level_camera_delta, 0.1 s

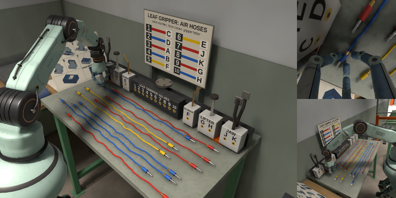R -284 725 1295, 3 100 3, -67 4 -74, 27, tips 0 -22 147, 19 11 146, -19 11 146. Base. Camera 752, 0 54 84, 100 0 0

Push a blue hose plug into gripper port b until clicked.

R500511500500500500491t500504499i495497498m505497498 B500500500
